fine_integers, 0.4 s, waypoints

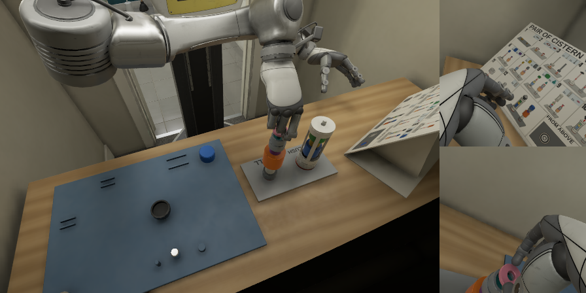R 559 41 213, 2 0 -100, 96 -27 2, 15, tips 16 29 123, 18 72 124, 7 48 69, -11 46 61. L 399 362 133, 89 -6 -46, -7 -100 0, 104, tips 9 10 133, 25 -112 135, 6 -113 135, -11 -113 131. Base. Camera 845 -191 600, -59 18 -79, 33 94 -3
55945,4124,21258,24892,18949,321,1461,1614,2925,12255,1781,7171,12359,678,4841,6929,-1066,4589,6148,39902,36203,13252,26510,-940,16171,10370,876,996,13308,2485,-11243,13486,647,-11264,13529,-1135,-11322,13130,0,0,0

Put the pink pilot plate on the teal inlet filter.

56052,4084,20502,24870,18921,249,12,1620,3446,12129,1790,6684,12179,680,4839,6938,-1068,4586,6156,39926,36174,13267,26525,-961,16175,10370,877,991,13309,2491,-11246,13485,650,-11256,13531,-1137,-11321,13130,-4,11,3
